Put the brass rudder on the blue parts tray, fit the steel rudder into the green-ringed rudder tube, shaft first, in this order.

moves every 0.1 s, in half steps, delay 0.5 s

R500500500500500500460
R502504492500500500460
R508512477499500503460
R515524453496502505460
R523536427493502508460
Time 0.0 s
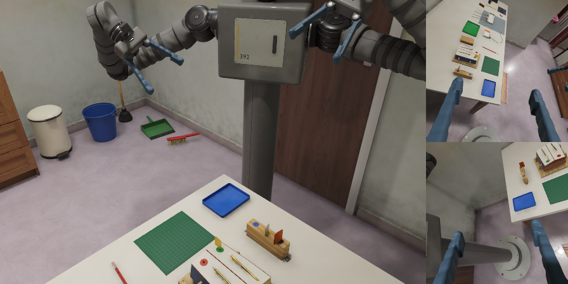C532 R464595492572564472438541433124e405612569 L562565460432561460434472570124e661586468

R530546407492502509460
R534554393492502509460
R536556385490504510460e534522421
R537558383489504513478e538524421
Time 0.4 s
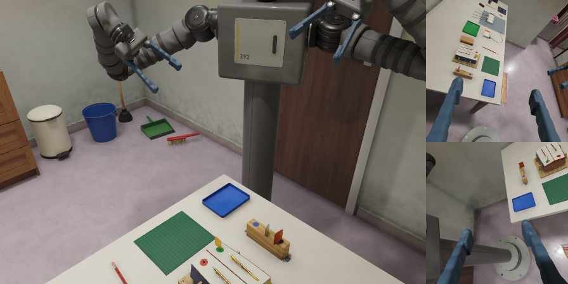C532 R465596490571564472438540433085e405612568 L562565460432561460434472570124e661586468

R539558382489504513500
R537560383489504513500
R536558381489504513500
R536558381488504511500
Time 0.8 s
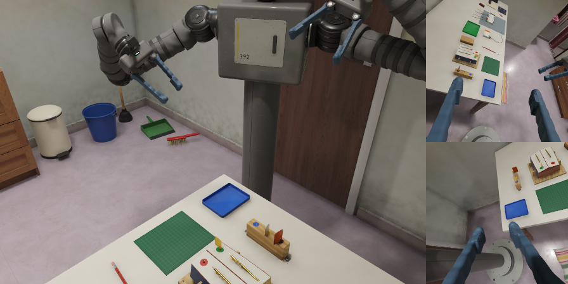C532 R470604476568566469435535432037e408614559 L562566460432561460434473570124e661586468

R538558380488504511500
R538560380488504511500e556516429
R539560382489504513500e561514429
R537560383489504513500e564512430
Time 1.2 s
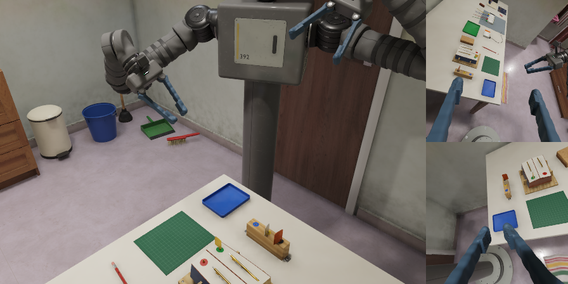C532 R476613456563569465433527431024e414617545 L562566460432561460434473570124e661586468

R537558383489504513500
R536558381488504511500
R536558381490504510500
R536560381490504510500
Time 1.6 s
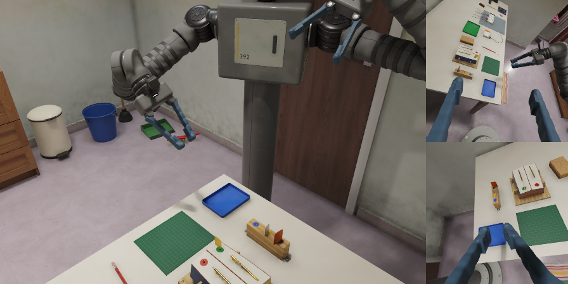C532 R482623437558571460430518431024e422619533 L562565460432561460434473570124e661586468

R535558384490504510500
R536556390492504509500
R529546405492504509500
R523536427e564490459
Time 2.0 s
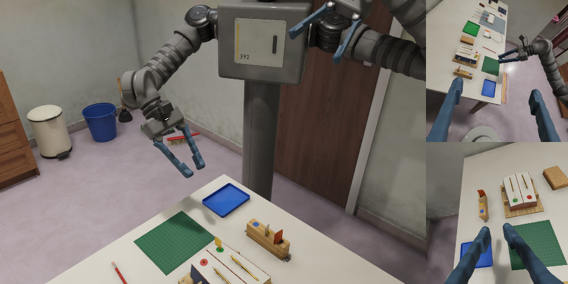C532 R488632418553572456429510431024e432619522 L562566460432561460434473570124e661586468

R515522453
hold
hold
R499502498498502501500
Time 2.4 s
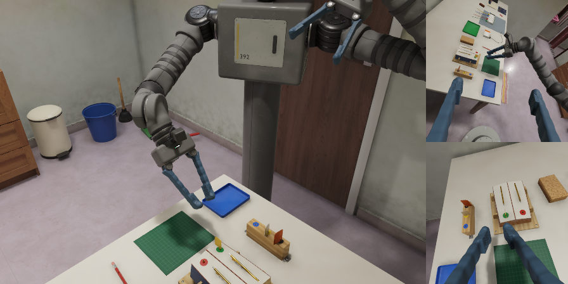C532 R493642399549573452427504431024e444617511 L562566460432561460434473570124e661586468

hold
hold
R504514491
R510530481
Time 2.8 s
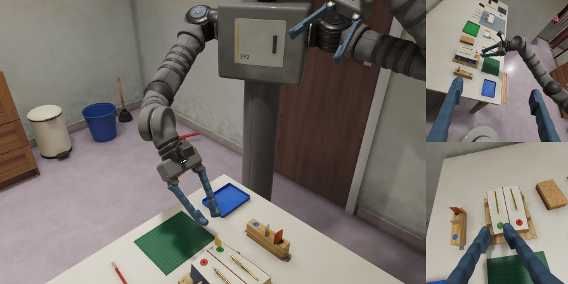C532 R496645391547573450427501432024e453616505 L562565460432561460434472570124e661586468

R516544472
R522548469
R520544470
R520536475
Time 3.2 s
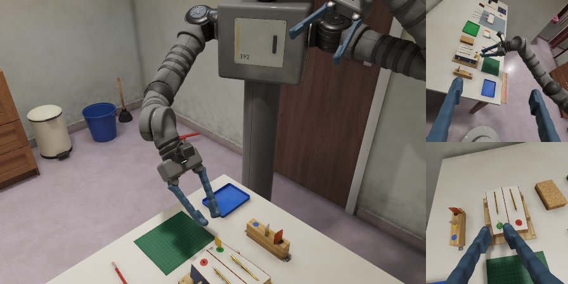C532 R496645391546573450426500432024e453616505 L562565460432561460434472570124e661586468

R513524483
hold
hold
R500500500501500502476
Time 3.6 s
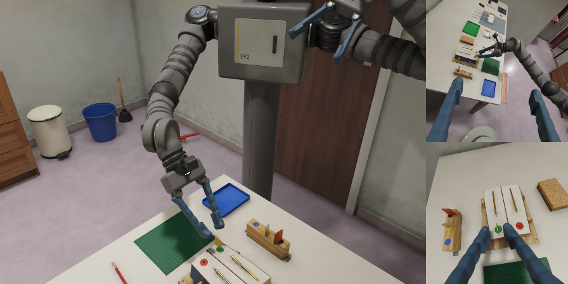C532 R498652387547573450426501432024e458616503 L562565460432561460434472570124e661586468

R500500500
hold
hold
hold
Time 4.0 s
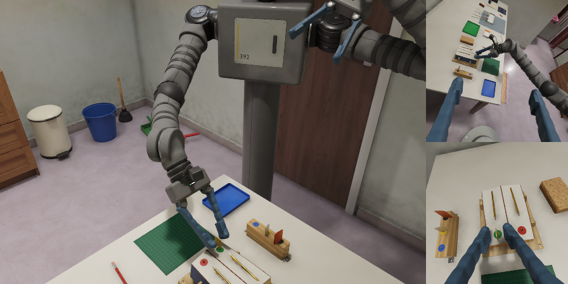C532 R500656385546573450426500432024e462615500 L562565460432561460434472570124e661586468

hold
hold
hold
R500490500
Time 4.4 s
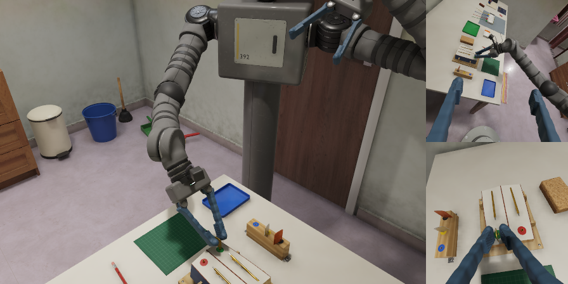C532 R501656385546573450426500432000e463614500 L562565460432561460434472570124e661586468

R500480500
R500462500
R500450500
R500442500
R500438500
R500438500
R499444503
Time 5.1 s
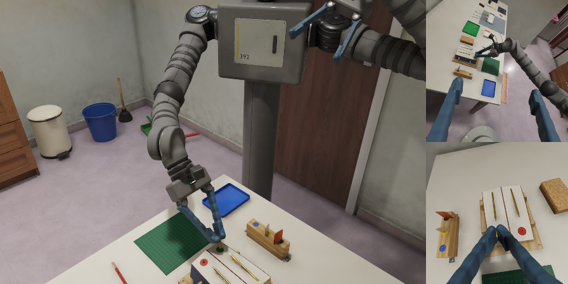C532 R501654385546573450426500432000e462613500 L562565460432561460434472570124e661586468

R499456510506506499500e492488498
R500468521512512498500e489492501
R502486536523520496500e483494503
R502500545531524494500e475488505
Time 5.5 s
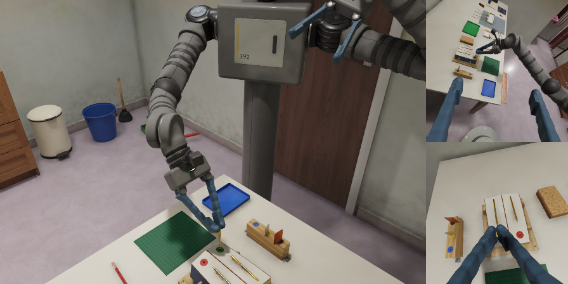C532 R501645384546573450426500432000e460611499 L562565460432561460434472570124e661586468

R503510554535528494500
R501512555537530493500
R502512556538530494500e480480502
R501512555540530493500e481476499 L499502498500500500460
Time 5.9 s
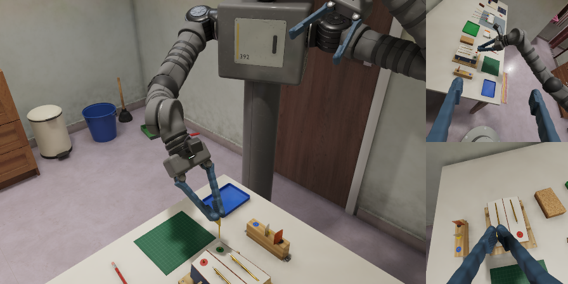C532 R501638386544575451424503435000e458608499 L562565460432561460434472570124e661586468

R501514555540530493500 L497510486499500498460
R503514554540530493500 L493522472499500498460
R503514554538532494500 L487542448498502497500
R502512552538532494500 L480560428497502495500
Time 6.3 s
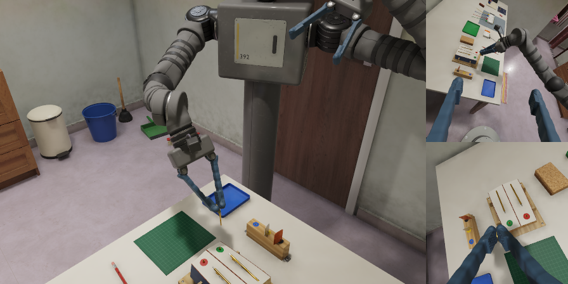C532 R501639396540583460414519453000e454606500 L562565460432561460434472570124e661586468

R501512555538530494500 L476576413496502493460
R501512555540530493500 L474588409495502491460
R503512554540530493500 L471600413493502492460
R503512554540530493500 L471608420493502492460e491562512
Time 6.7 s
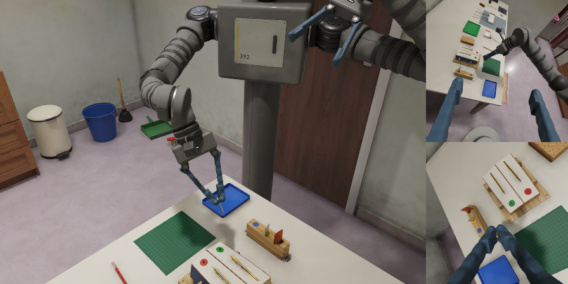C532 R501641404537588471409529471000e452604500 L561567458432561460434473570122e662587469

R503512554538530494500 L469616430493502492469
R504512555538530494500 L469620437493502492500
R504514555538532494500 L468624444492502491500
R504518555538532494500 L468626447494502490500
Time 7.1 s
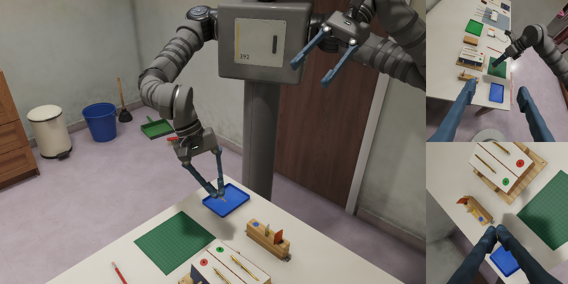C532 R502643413536592485407536498000e451603500 L556582442434563460435477572055e662596471

R504526551538532494500 L469626449494502490500
R503534549537530493500 L469626449494502490500
R502542545539530492500 L469626449492502491500
R503548542539530492500 L468624444492504491500
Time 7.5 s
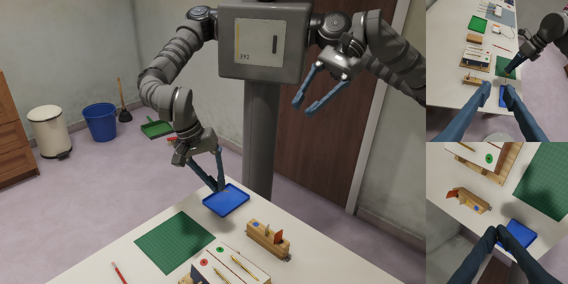C532 R502645421538593497409538519000e450603500 L552598432436565459435482574024e661604473

R504554539538530494500e514536508 L469622442492504491500
R505558536538530494500 L470620439494504490500
R504558535536530495500 L470614439494502490500
R503556533534528495500 L471606441494502490500e451548498
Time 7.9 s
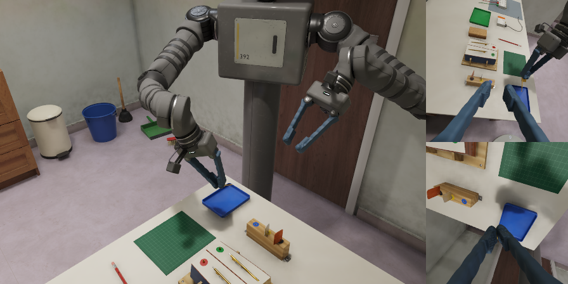C532 R503650430542590509416534543000e450605501 L547619424439567458435488575024e658612475

R504544528528524496500 L476586449493502492500
R502532520520518498500 L483562461494502494500
R501520511 L489536476
R500510504506504499500
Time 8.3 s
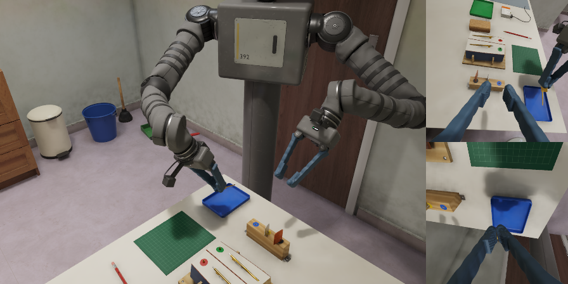C532 R503658436548585521427526563000e451611503 L542639414441569457437494577024e652621476

hold
hold
hold
hold
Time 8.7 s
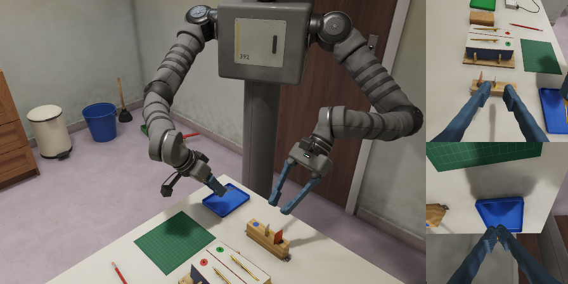C532 R504665440553581527436517575000e453615505 L538653406444570456438499578024e645627475

R498510504 L492512493500500500492
R496518505 L481524488
R495528507 L473534481
R496530505 L471538477
R498530504 L471536477
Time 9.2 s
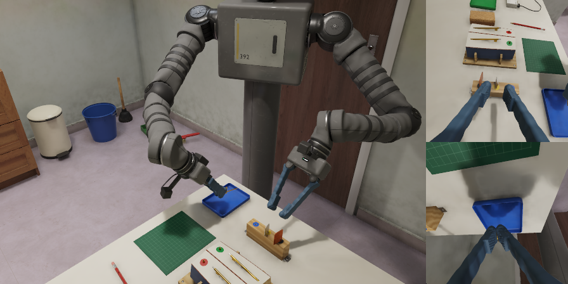C532 R504666441554580528437516576000e453616505 L538654406444570456438500578024e644628475

R498526501 L475532480
R498518501 L483520487
hold
hold
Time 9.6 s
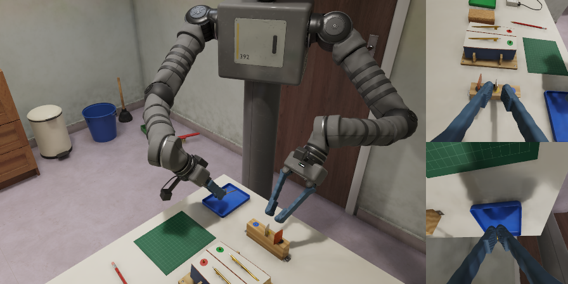C532 R503670441554580528437516576000e453617506 L534658403444570456438500578016e640631475

R500500500
L500502500
hold
R500500500500500500528 L500500500500500500484
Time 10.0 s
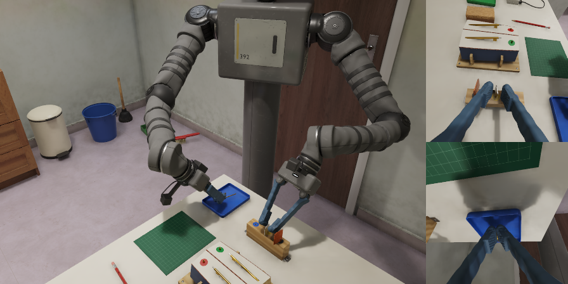C532 R503673442554580528437516576000e454618506 L531662401444570456438500578016e636632474

L500500500
hold
hold
hold
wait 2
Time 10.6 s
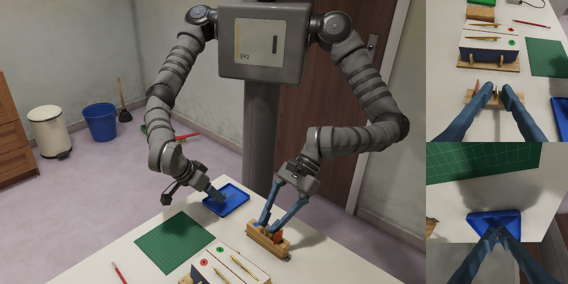C532 R503673442554580528437516576000e454619506 L531663400444570456438500578016e636632474

hold
R500484500 L500490500
R500466500498500501500 L500478500
R498440497494496501500 L500462500
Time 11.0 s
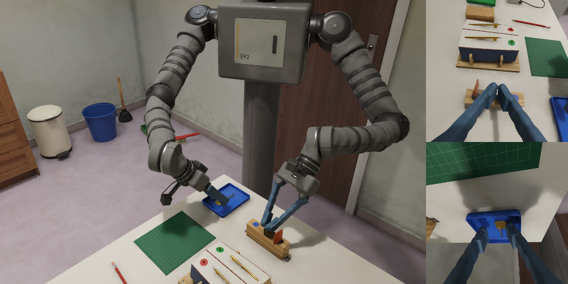C532 R503673442554580528437516576034e454619506 L531663401444570456438500578000e636632474

R495426491486490503500 L500450500
R491430484478482506500 L500442500
R489444481472476507500e483472494 L500440500
R485456478467472507500e486478496 L500442500
R487462477465470508500 L498442501
R484464477465470508500 L495440498
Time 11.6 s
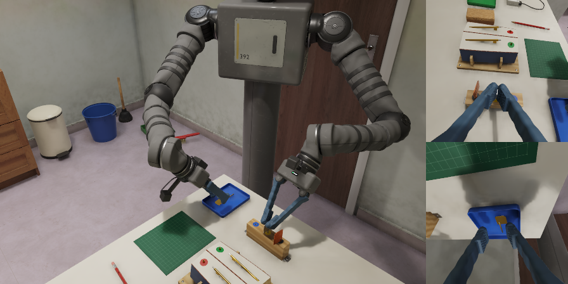C532 R503669442553580527437516576034e452617506 L531660400444570456438500578000e636631473

R485466478465470508500 L483442491502502499500
R485466478465470508500 L457452476500506500500
R487466477465470508500 L428468463500512500500
R487466477464472509500 L407482449500514500500
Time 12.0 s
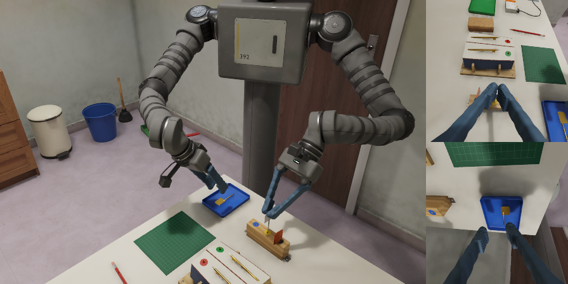C532 R501659439547586521428524565034e449613505 L531650400444570456438500578000e636627470

R487466477465472508500 L397492444500516500500
R487466477464472509500 L394496443498516501500
R487466477465470508500 L397500444498516501500
R487466477465470508500 L411508452498514501500
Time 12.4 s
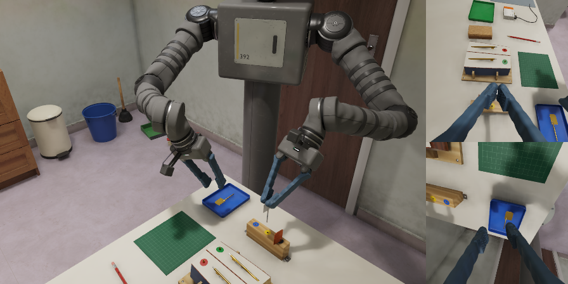C532 R499653435540591511417531546034e446610506 L528641399444570456439500579000e634623466

R487464477465470508500 L428518463498510501500e418494489
R487464477464472509500 L454528476
R487464477463472507500 L476534486
R489464476463472507500 L490526494
